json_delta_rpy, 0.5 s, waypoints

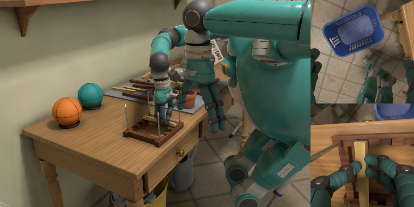R 403 99 47, -7 -13 -99, 50 86 -14, 4, tips 0 -10 144, 12 11 145, -12 11 145. L 310 424 219, 0 0 -100, 56 -83 0, 126, tips 0 75 145, 12 -74 147, -12 -74 147. Base. Camera 359 1049 514, 8 -92 -39, -100 -7 -5

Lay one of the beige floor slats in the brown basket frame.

{"right": {"position": {"x": 0.0, "y": 0.3, "z": -10.6}, "rotation": {"roll": -0.3, "pitch": 0.1, "yaw": 0.0}, "grip": 0.00, "thumb": {"thumb_x": 0.0, "thumb_y": 13.0, "thumb_z": -7.0}, "index": {"index_x": 0.0, "index_y": -8.0, "index_z": -2.0}, "middle": {"middle_x": 0.0, "middle_y": -8.0, "middle_z": -3.0}}, "left": {"position": {"x": 0.0, "y": -0.2, "z": 0.0}}, "base": {"forward": -0.2, "left": -0.1, "turn_left": 0.0}}
